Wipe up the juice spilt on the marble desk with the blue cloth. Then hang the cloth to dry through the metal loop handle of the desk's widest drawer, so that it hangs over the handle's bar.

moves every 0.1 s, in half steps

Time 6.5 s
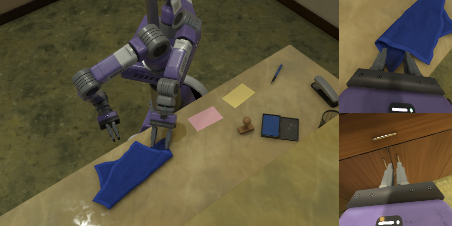C551 R411899532540517410409500459013e390823549 L464851486482571432403500525047e494790596

L499510492
L499510494501500498500
hold
hold
L499510502
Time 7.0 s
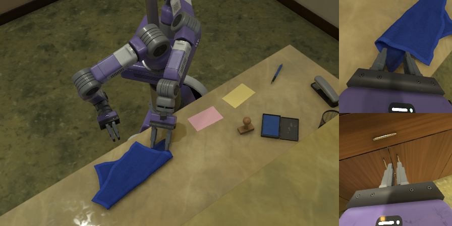C551 R411899532540517410409500459013e390823549 L464851485483571432403500525047e493793595

hold
L499510502502500501490
L499510502502500501490
L499510502501500498490
hold
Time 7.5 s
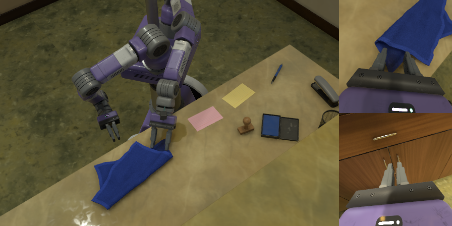C551 R411899532540517410409500459013e390823549 L464851485483571432403500525047e493792595

hold
hold
L499510502503500500490
L499510502503500500490
L499510502502500501490
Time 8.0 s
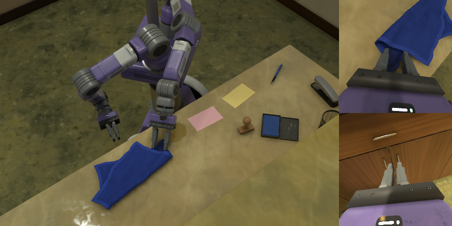C551 R411899532540517410409500459013e390823549 L464851485483571432403500524037e493792595

hold
hold
L499510502501502498490
L499510502501502498490
L499510502503500500490
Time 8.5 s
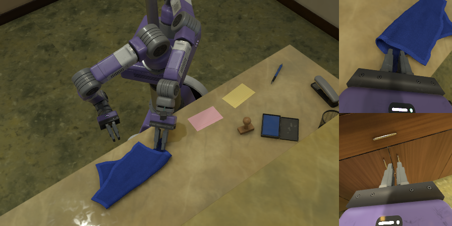C551 R411899532540517410409500459013e390823549 L464851485483571432403500525017e493792595

L500510503503500500491
L500510503503500500491
L500510503503500500495
hold
hold
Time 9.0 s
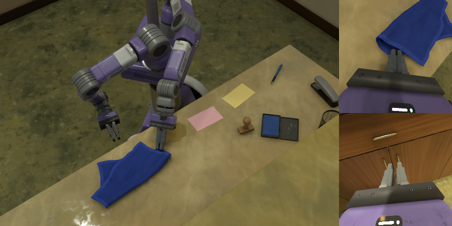C551 R411899532540517410409500459013e390823549 L464851485483571432403500525004e493793595

hold
L498510516507502498500
L497510530514506495500e502480504
L498510546523508493490
L496508558527510491500
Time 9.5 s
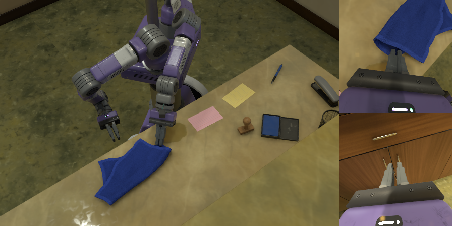C551 R411899532540517410409500459013e390823549 L464851492483579441404501529004e494789596

L495508562530512490500
L498506562530512490500
L501504561527510491500
L505504559527510491500
L511504554524508491500
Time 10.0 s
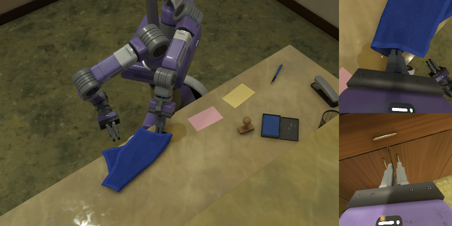C551 R411899532540517410409500459013e390823549 L464851507486592463407501537004e496783598

L517502551522506491500
L520502546518506493500
L524502541516504495500
L528502536514502495500
L528502532512502494500
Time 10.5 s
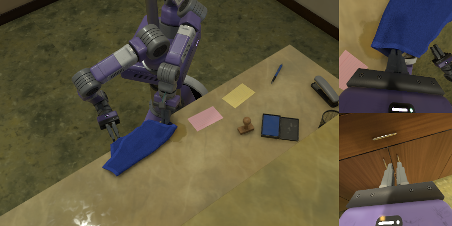C551 R411899532540517410409500459013e390823549 L470851518490597477408500540004e500779601

L530500530511502496500
L531502529511502496500
L531502526508500496500
L529502522506500495500
L531502509
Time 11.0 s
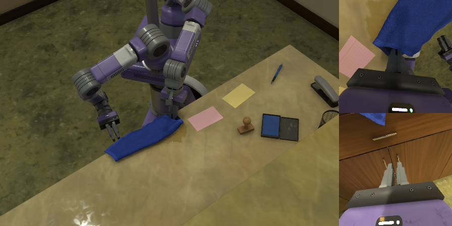C551 R411899532540517410409500459013e390823549 L478851525494599484408501540004e505776603

L528502496
L524502485498500499500
L520502480495500496500
L517502478494502498500
L515502477493502500500
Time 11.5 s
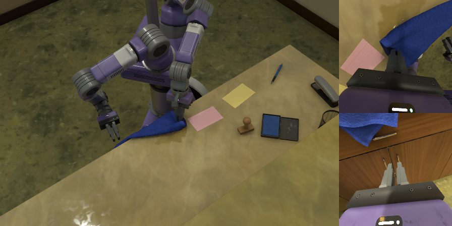C551 R411899532540517410409500459013e390823549 L484851521494598482409502541004e506778603

L517502475493500500500
L517502475493500500500
L517502475494500498500
L517500475494500498500
L515502474493500500500
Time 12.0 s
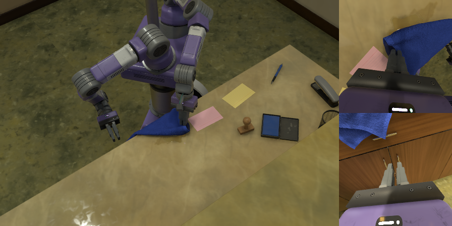C551 R411899532540517410409500459013e390823549 L488851515495597476408505540004e506781601

L514502475493502500500
L514500478493502500500
L512502481494500498500
L507502488
hold
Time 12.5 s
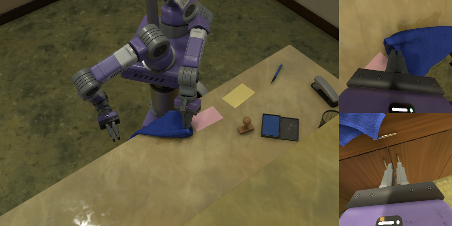C551 R411899532540517410409500459013e390823549 L491851511495596472408507540004e505785600

hold
hold
hold
hold
hold
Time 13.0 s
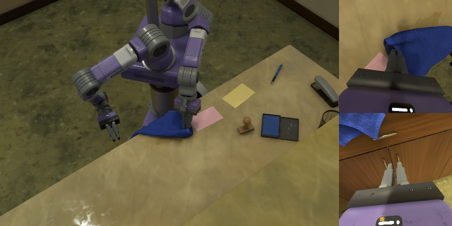C551 R411899532540517410409500459013e390823549 L491851511495596472408507540004e505785600

hold
hold
hold
L499500489494500501500
L494500478487500500500
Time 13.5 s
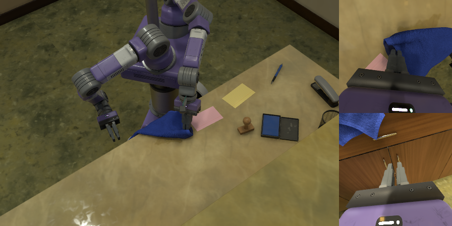C551 R411899532540517410409500459013e390823549 L491851509495595470408507539004e505785600

L493502470484498501500
L493502467483498502500
L494502465482498501500
L495500464480496500500e494498498
L498500463479496501500e494498498
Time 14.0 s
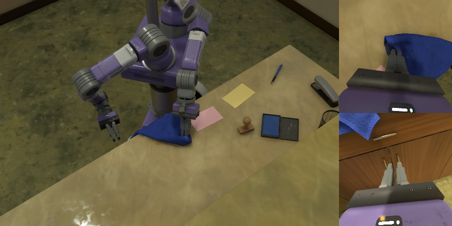C551 R411899532540517410409500459013e390823549 L489851500494589454407512535004e505785600

L504500462478496503500
L508500463479494504500
L511500463479494504500
L512500461478494503500
L514500463475494503500
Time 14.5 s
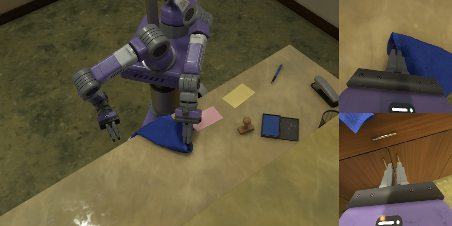C551 R411899532540517410409500459013e390823549 L491851490493577437405514528004e505788599

L515500461473492502500
L516496459472492504500
L513482460473488509500
L512466461473484512500
L507444468480482513500
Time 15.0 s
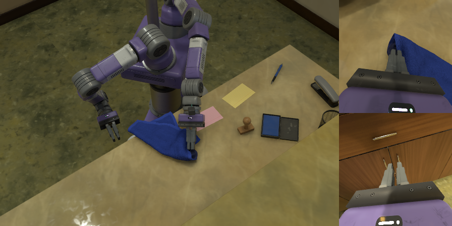C551 R411899532540517410409500459013e390823549 L495846480495559420402512515004e504789598

L501430478486482515500
L501424486489482514500
L497418490489484514500
L491412498491488511500
L487406507492494507500
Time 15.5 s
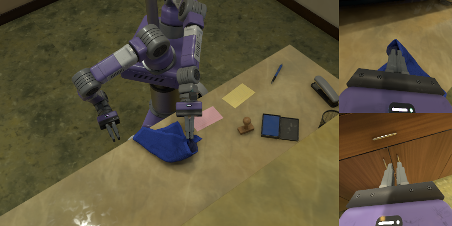C551 R411899532540517410409500459013e390823549 L493823477500551414400501501004e500779601

L483402515492500504500
L480400520495504504500e505442529
L480400523496506502500e507448530
L480400523496506499500e510454530
L480400523494506501500e509462527
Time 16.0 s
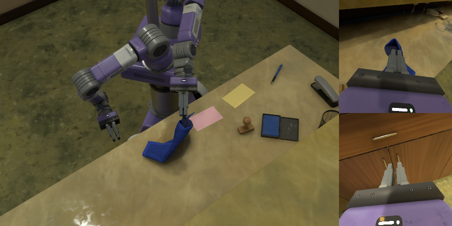C551 R411899532540517410409500459013e390823549 L488795483495546411400500506004e501764608

L480398523494506501500e507466528
L477400523494508501500e505470524
L479398521494508501500e500474520
L483404519496506502500e498480516
L482418517496504502500
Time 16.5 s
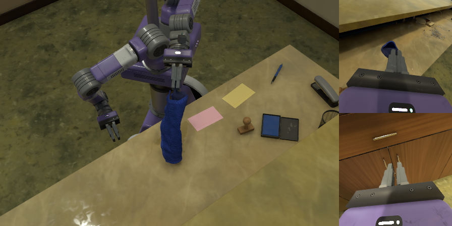C551 R411899532540517410409500459013e390823549 L483768489489542410401500512004e502756615

L487440513497504500500
L491464508497504500500
L498482503
hold
hold
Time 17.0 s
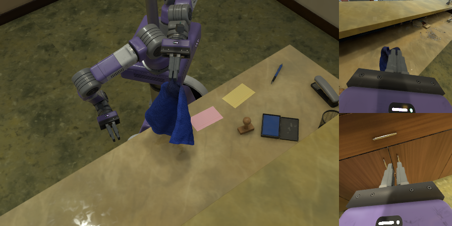C551 R411899532540517410409500459013e390823549 L481761491488541409401500514004e501755616

hold
hold
hold
hold
hold
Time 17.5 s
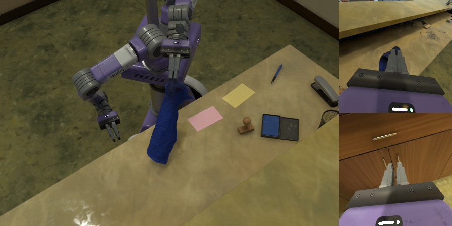C551 R411899532540517410409500459013e390823549 L481761491488541409401500514004e501755616

hold
hold
hold
hold
hold
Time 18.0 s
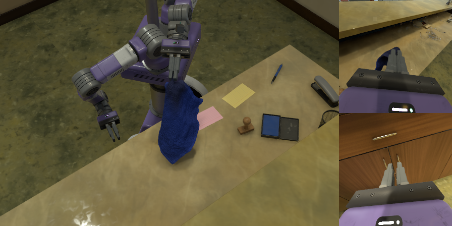C551 R411899532540517410409500459013e390823549 L481761491488541409401500514004e501755616

hold
hold
hold
hold
hold
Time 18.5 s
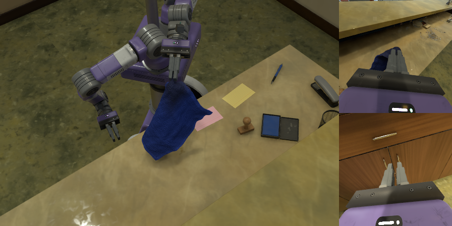C551 R411899532540517410409500459013e390823549 L481761491488541409401500514004e501755616

hold
hold
hold
hold
hold
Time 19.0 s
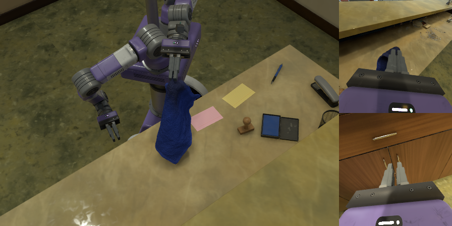C551 R411899532540517410409500459013e390823549 L481761491488541409401500514004e501755616

hold
hold
hold
hold
hold
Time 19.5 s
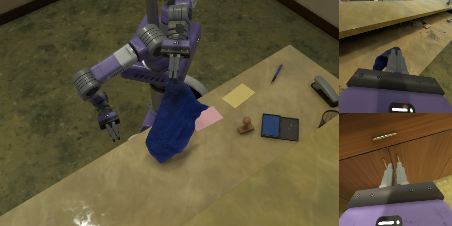C551 R411899532540517410409500459013e390823549 L481761491488541409401500514004e501755616

hold
hold
hold
hold
hold
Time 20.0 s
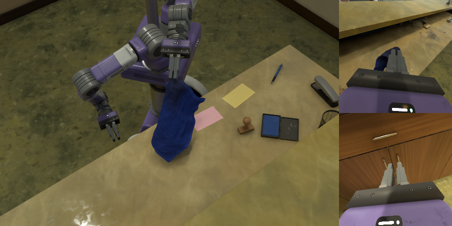C551 R411899532540517410409500459013e390823549 L481761491488541409401500514004e501755616

hold
hold
hold
hold
hold
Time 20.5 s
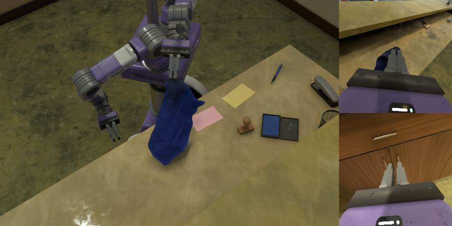C551 R411899532540517410409500459013e390823549 L481761491488541409401500514004e501755616

hold
hold
hold
hold
hold
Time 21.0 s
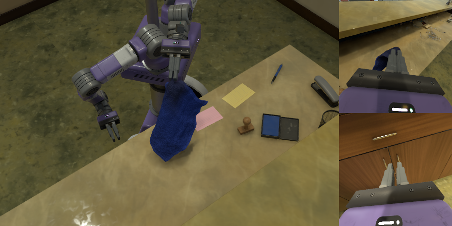C551 R411899532540517410409500459013e390823549 L481761491488541409401500514004e501755616

hold
hold
hold
hold
hold
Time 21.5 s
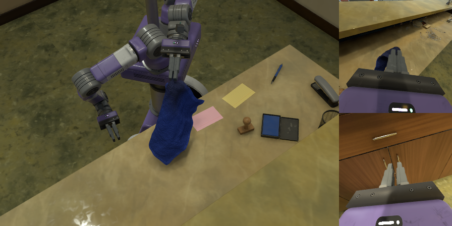C551 R411899532540517410409500459013e390823549 L481761491488541409401500514004e501755616

hold
hold
hold
hold
hold
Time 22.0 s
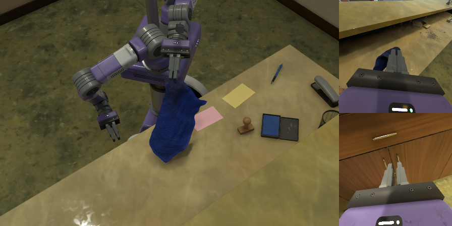C551 R411899532540517410409500459013e390823549 L481761491488541409401500514004e501755616

hold
hold
hold
hold
hold
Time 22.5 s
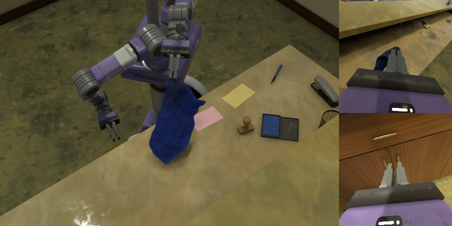C551 R411899532540517410409500459013e390823549 L481761491488541409401500514004e501755616

hold
hold
hold
hold
hold
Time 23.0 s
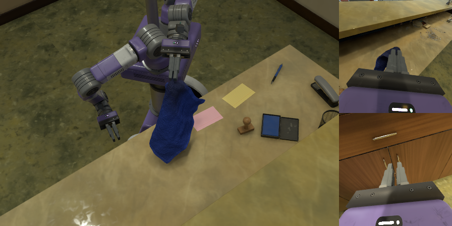C551 R411899532540517410409500459013e390823549 L481761491488541409401500514004e501755616

hold
hold
hold
hold
hold
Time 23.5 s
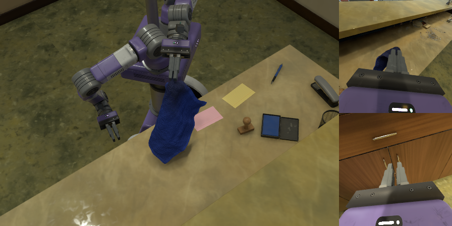C551 R411899532540517410409500459013e390823549 L481761491488541409401500514004e501755616

hold
hold
hold
hold
hold
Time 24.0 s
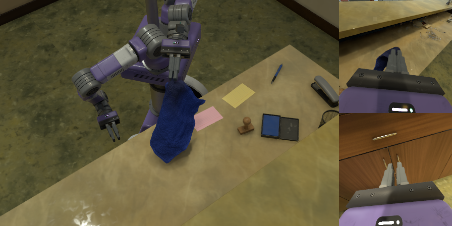C551 R411899532540517410409500459013e390823549 L481761491488541409401500514004e501755616

hold
hold
hold
hold
hold
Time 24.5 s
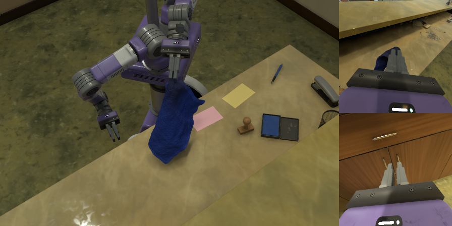C551 R411899532540517410409500459013e390823549 L481761491488541409401500514004e501755616

hold
hold
hold
hold
hold
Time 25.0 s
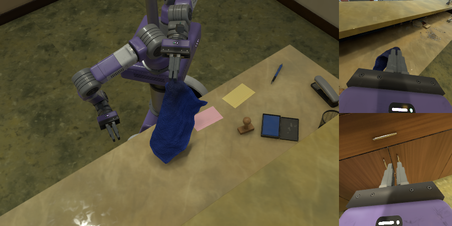C551 R411899532540517410409500459013e390823549 L481761491488541409401500514004e501755616

hold
hold
hold
hold
hold
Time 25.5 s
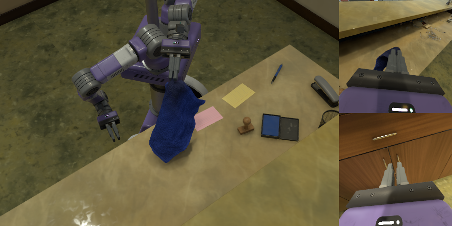C551 R411899532540517410409500459013e390823549 L481761491488541409401500514004e501755616

hold
hold
hold
hold
hold
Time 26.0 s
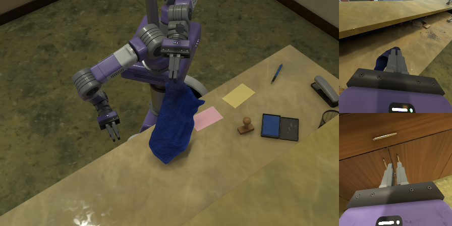C551 R411899532540517410409500459013e390823549 L481761491488541409401500514004e501755616

hold
hold
hold
L511502506502500501500
L524502511507500500500
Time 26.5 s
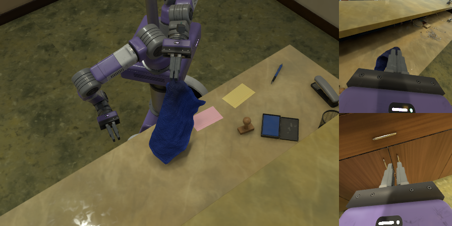C551 R411899532540517410409500459013e390823549 L483762492488542410401500513004e502755616

R500500500 L547504521510500500500
L561508529513498500500
L567510534516498499500
L563514536518500499500
L548526539518504496500
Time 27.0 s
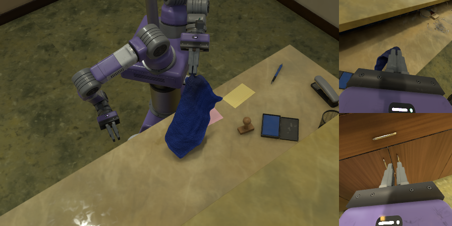C551 R411899532540517410409500459013e390823549 L499764500489554417401500513004e510754620

L527536543518510496500
L504544544517516498500
L490546540514518498500
L482546537512518497500
L479542537512518497500
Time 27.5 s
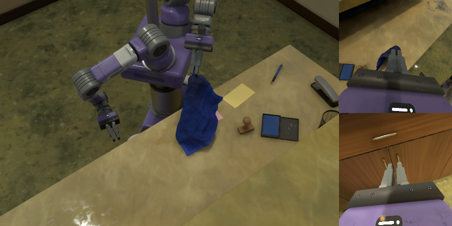C551 R411899532540517410409500459013e390823549 L498776511480565427404501527004e519753627

L475538539511518499500
L473530542510520497500
L472520544510520497500
L469512544507518498500
L466506544506518499500
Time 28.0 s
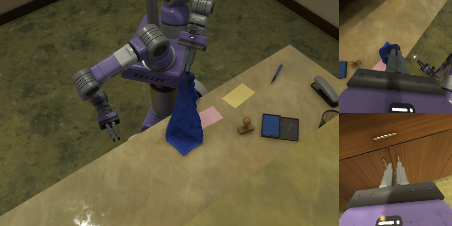C551 R411899532540517410409500459013e390823549 L491783523471571436409500542004e524752632

L466502544506518499500
L464502543504518498500
L464502540504518498500e516504512
L461496541504518498500e518510506
L459494537503518500500
